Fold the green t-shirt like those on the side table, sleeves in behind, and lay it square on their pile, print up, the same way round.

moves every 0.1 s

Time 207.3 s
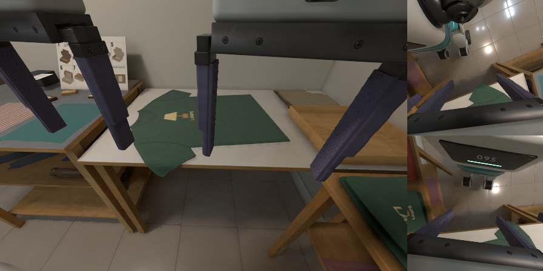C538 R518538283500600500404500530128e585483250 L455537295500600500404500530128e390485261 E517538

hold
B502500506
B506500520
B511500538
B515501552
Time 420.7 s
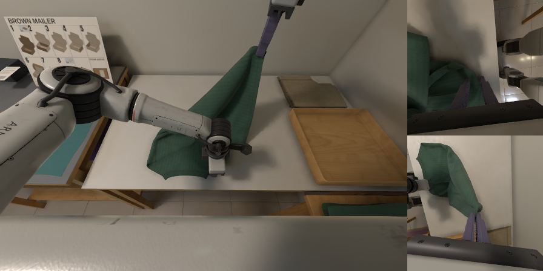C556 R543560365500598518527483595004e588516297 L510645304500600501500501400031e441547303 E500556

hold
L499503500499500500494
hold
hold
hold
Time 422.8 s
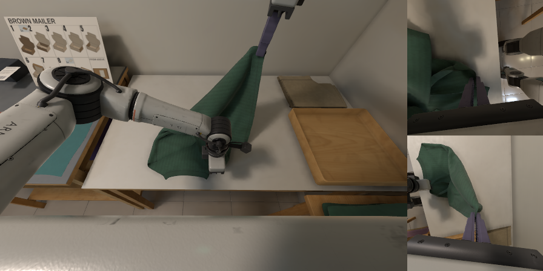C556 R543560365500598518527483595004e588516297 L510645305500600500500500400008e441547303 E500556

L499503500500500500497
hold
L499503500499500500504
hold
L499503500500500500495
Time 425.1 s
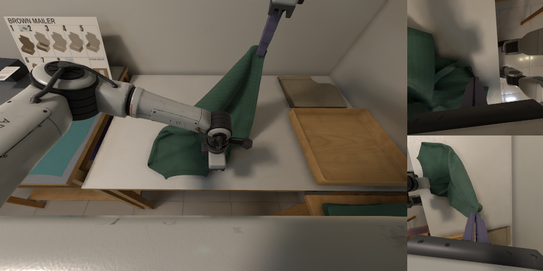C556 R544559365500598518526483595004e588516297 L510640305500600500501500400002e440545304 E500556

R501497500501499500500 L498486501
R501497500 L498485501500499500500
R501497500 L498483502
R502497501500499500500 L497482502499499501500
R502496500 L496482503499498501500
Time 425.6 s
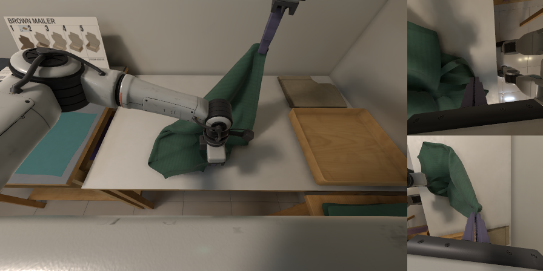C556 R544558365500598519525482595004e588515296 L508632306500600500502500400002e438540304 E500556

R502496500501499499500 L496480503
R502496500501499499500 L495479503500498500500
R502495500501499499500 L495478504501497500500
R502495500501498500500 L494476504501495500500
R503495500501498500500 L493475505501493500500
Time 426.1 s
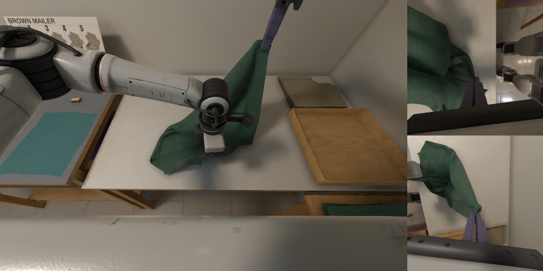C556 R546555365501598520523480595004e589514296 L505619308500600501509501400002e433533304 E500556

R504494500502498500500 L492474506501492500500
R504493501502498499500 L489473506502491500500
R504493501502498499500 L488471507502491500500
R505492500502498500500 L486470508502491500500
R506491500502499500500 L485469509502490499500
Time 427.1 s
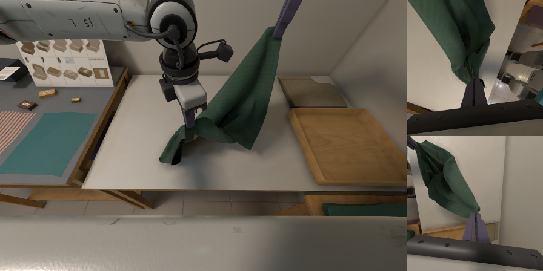C556 R552546365501596528516472595004e594511293 L489585318500600510544509411002e416515298 E500556

R506490499502498500500 L481469512503489499500
R507490499502498499500 L479469513503488498500
R507490499502498499500 L478469513504487498500e481484485
R507489499503498499500 L477469514505487498500
R508489498503498499500 L476469515505487498500
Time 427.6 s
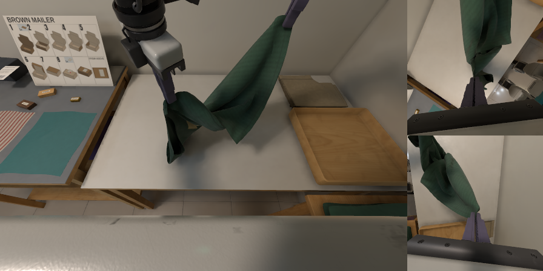C556 R555540365501595533512468594004e597509290 L477567326501598518564513424002e406507291 E500556

R508488498503498499500 L475469517505487498500
R508489498502498499500 L475470517504487497500
R508489498502498500500 L474470517505487497500
R508489498502498500500 L473471517505487498500
R508489498503498499500 L474472517505487498500
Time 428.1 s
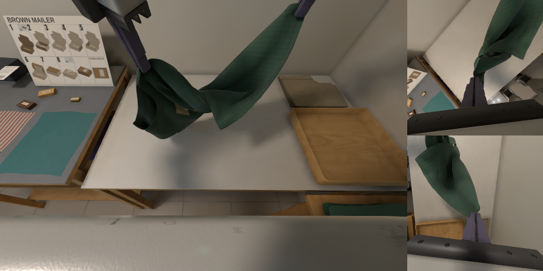C556 R560534364500593537508464593004e600508288 L463551335501596526581514443002e397503284 E500556

R508489498503498499500 L475474517505487498500
R508490498502498499500 L476476516505488497500
R508490498502498499500 L477477516505488497500
R507491499502498499500 L477479515504489497500
R507492499502499499500 L479481514504490498500
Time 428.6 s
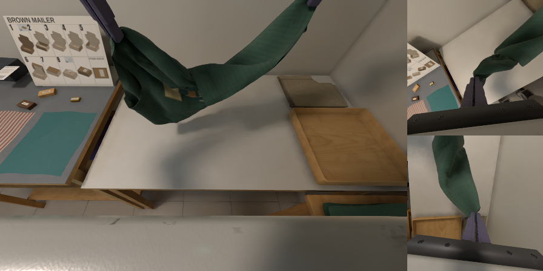C556 R564528363501591540504460591004e603506285 L450538344500594534592513464002e393500279 E500556

R507492498502499499500 L480482513504491498500
R507492498 L481484512503492497500
R506492498502499500500 L482484512503493497500e496496493
R505493499502499500500 L482485512503493497500
R506493499502499499500 L483486511503493497500
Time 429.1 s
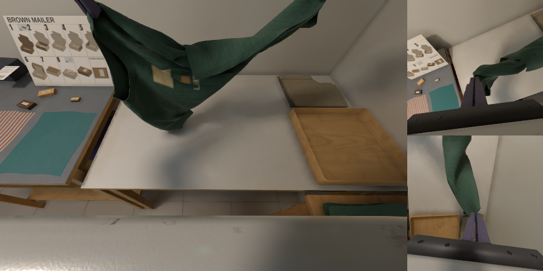C556 R567524362500590544503457590004e605505283 L439530351500592539597509478002e391499276 E500556

R506493498 L484487511503494498500
R505494498501499499500 L485488510503494498500
R505495499501499500500 L486489509503494498500
R505495499502499500500 L486490509503494497500
R504495499 L487491509502494498500
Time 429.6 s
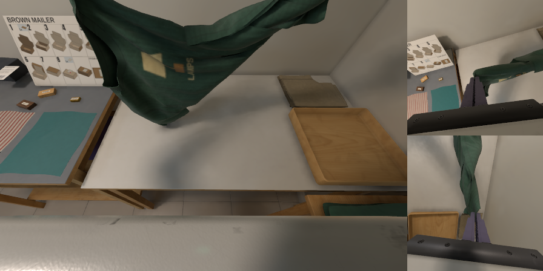C556 R570521361500589546501454589004e607505281 L431524356500590544599505490002e390498275 E500556

R504495499501499499500 L488492508502495498500
R504495499501499499500 L489493508502495498500
R504496499 L490493507502496498500
R503497499501500500500 L491494506502496499500
R503497499501500500500 L492495505502496499500
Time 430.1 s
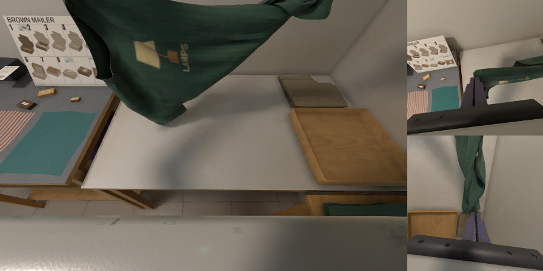C556 R572519360500588547500453588004e608504280 L426520360500588547600502498002e390498274 E500556

R503497499 L493496505501497499500
L495497503501498499500
hold
hold
hold
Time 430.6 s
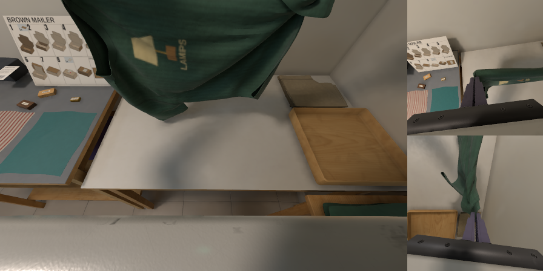C556 R573518360500588547500453588004e608504280 L424519361500588548600500500002e389498274 E500556

hold
hold
hold
hold
hold
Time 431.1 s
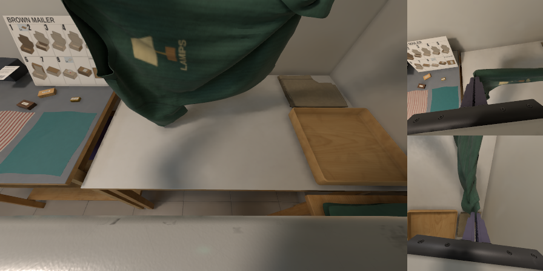C556 R573519360500588547500453588004e608504280 L424519361500588548600500500002e389498274 E500556

hold
hold
hold
hold
hold
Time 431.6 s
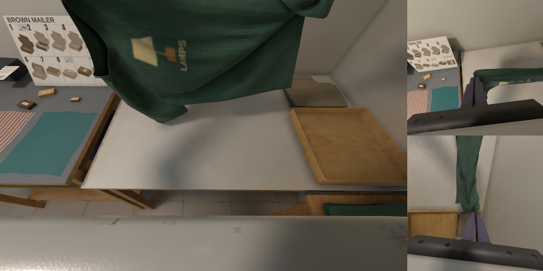C556 R572519360500588547500453588004e608504280 L424519361500588548600500500002e389498274 E500556

hold
hold
hold
hold
hold
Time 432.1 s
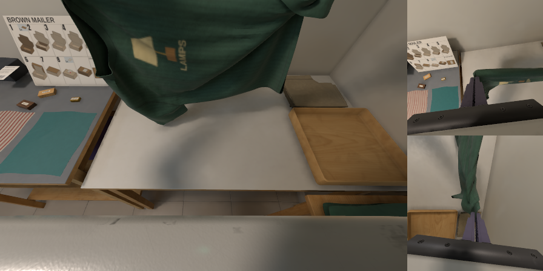C556 R572519360500588547500453588004e608504280 L424519361500588548600500500002e389498274 E500556

hold
hold
hold
hold
hold
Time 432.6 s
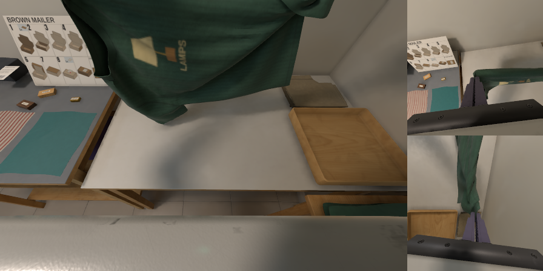C556 R572519360500588547500453588004e608504280 L424519361500588548600500500002e389498274 E500556

hold
hold
hold
hold
hold
hold
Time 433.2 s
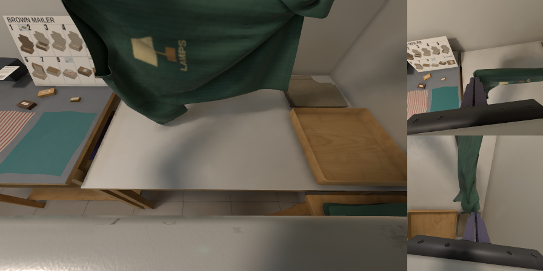C556 R573519360500588547500453588004e608504280 L424519361500588548600500500002e389498274 E500556

hold
hold
hold
hold
hold
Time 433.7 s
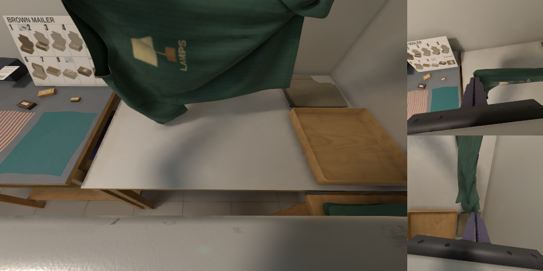C556 R573519360500588547500453588004e608504280 L424519361500588548600500500002e389498274 E500556

hold
hold
hold
hold
hold
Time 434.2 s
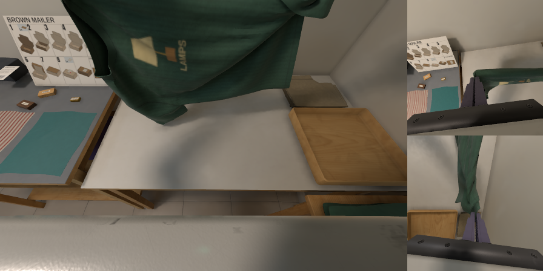C556 R573519360500588547500453588004e608504280 L424519361500588548600500500002e389498274 E500556

hold
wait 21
R500500500501499500500
R497501500502498501500 L498500500
R493501500504498503500 L497499501
R491501500504497505500 L497499502
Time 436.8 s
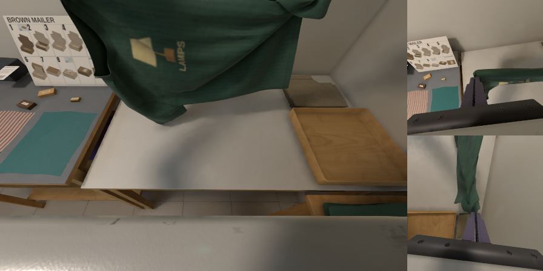C556 R571519360498587550499450587004e610506279 L424519361500588548600500500002e389498274 E500556

R490502500505497506500 L497499502
R489503500505496506500 L496499502
R487502499506496507500 L495498502501500500500
R486502499506496508500 L495498502
R486502500506496508500 L495498501
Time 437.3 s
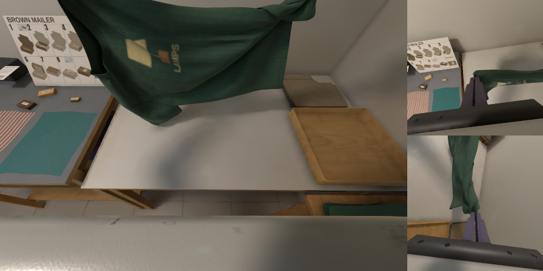C556 R564520360484580558501441581004e615511276 L422518362500588548600500500002e389498274 E500556

R486502500507495508500 L495498502
R485502500508495508500 L495498503501499500500
R484503500508495509500 L495498502
R483502500507495510500 L495498502501500500500
R483502499507495509500 L494498503
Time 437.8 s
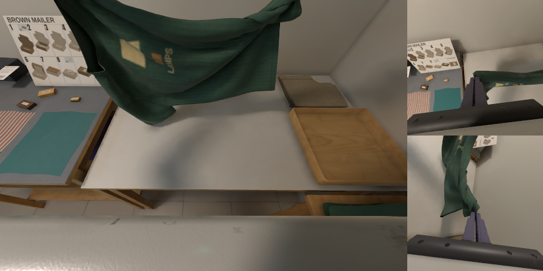C556 R556522360466567566504431573004e621519272 L419517364500587549600500500002e389498274 E500556

R484502499508495509500 L494499503
R484502499508494510500 L494498503501500500500
R484502499508494510500 L495498502
R484501499508495509500 L495498502
R484501498508495509500 L494498503501499500500
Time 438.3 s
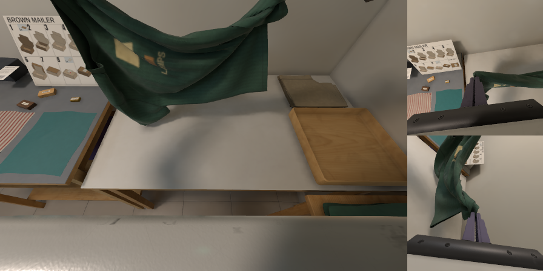C556 R547523360449550570510423562004e626527266 L416517365500587550600500500002e388499274 E500556

R484501498508495509500e507510489 L494498503
R485501498507495509500e506507490 L494498502501500500500
R486501498507495508500e505510492 L495498502
R487502499507496508500e504510493 L495498502
R488502499506496508500 L496499503
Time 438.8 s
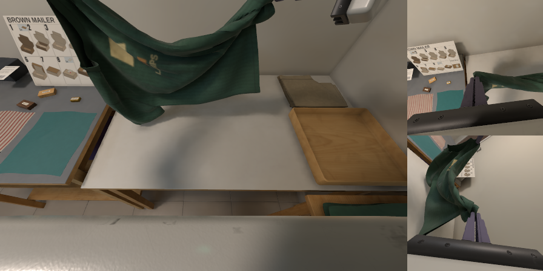C556 R539524359437533571517417554004e629532262 L413516366500586551600500500002e388499274 E500556

R488501498506496507500 L496498502501500500500
R489500498506496507500 L496498502
R490500499505497506500 L496498501
R491500499505497505500 L497499501
R492501499504498505500 L498499501
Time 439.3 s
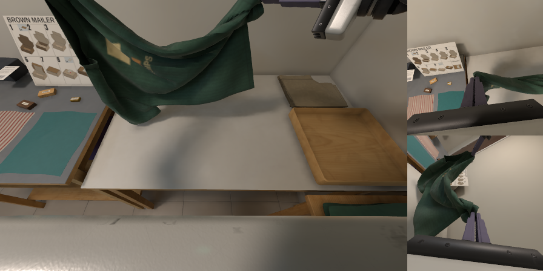C556 R533524358430518569524415546004e630536260 L411515367500586552600500500002e388499274 E500556

hold
L500500500
hold
hold
hold
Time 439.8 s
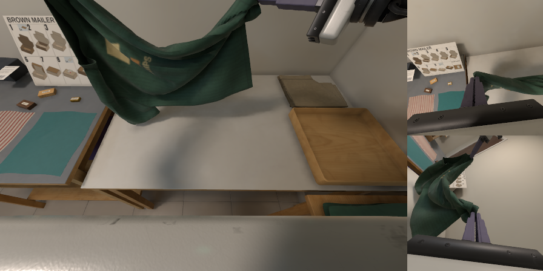C556 R532524358428513568526415545004e630537260 L410515368500586552600500500002e388499274 E500556

hold
hold
hold
hold
hold
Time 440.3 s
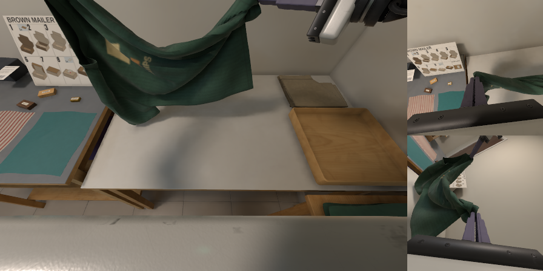C556 R532524358428513568526415545004e630537260 L410515368500586552600500500002e388499274 E500556

hold
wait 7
R497497497496499506500
R495495495491498512500
R494494494489498514500
R494494494489499514500
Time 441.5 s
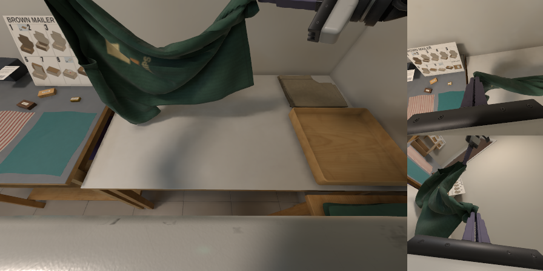C556 R530522356425510565538427556004e630538260 L410515368500586552600500500002e388499274 E500556

R494494494489499514500
R495493495488498514500
R496493495488498513500
R496493495488498513500
R496493495489498513500
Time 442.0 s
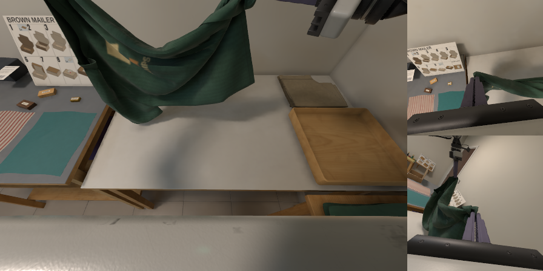C556 R527519353421505561552453571004e630539260 L410515368500586552600500500002e389499274 E500556

R496493496488498513500
R497492496488498513500
R497492496488499513500
R498493497488499513500
R498493497488498513500
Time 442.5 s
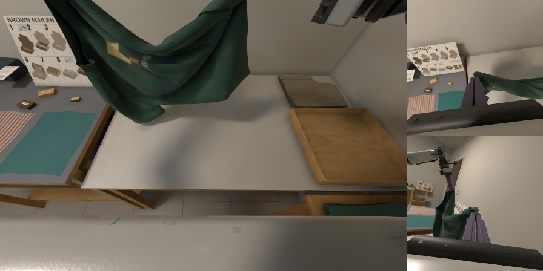C556 R525515351419499558558484580004e630539260 L410515368500586552600500500002e389499274 E500556

R498492497488498513500
R498492497488498513500
R499492497488498513500
R499492498487498512500
R500492498487498512500
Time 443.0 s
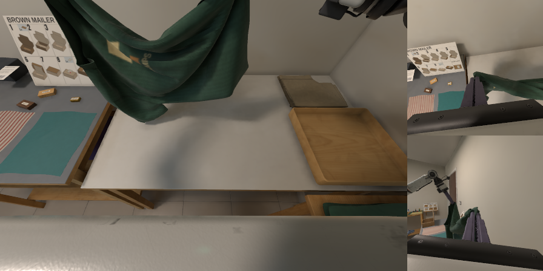C556 R525510350417493556554517582004e629540261 L410515368500586552600500500002e388499274 E500556

R500492498488498513500
R500492499488498513500
R500492499488498512500
R501492499487498512500
R501493499487497513500
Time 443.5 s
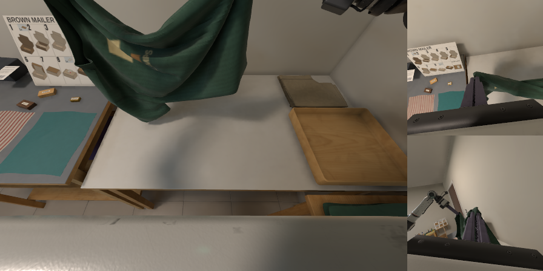C556 R525506349418487555543548576004e630539261 L410515368500586552600500500002e389499274 E500556

R501493500487497513500
R502493501487498512500
R502493500488498512500
R502493500488498512500
R502494501487498512500
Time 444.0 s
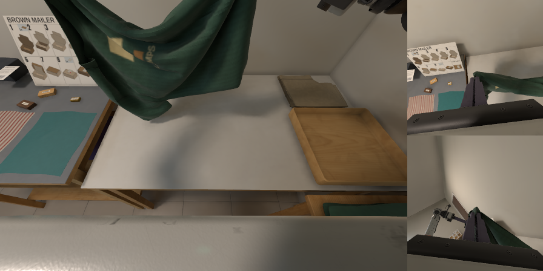C556 R526503350419481556526574563004e629540261 L410515368500586552600500500002e388499274 E500556

R502494501487497512500
R502495501487497512500
R503495502487498512500
R503494502487498512500
R503495502487497512500
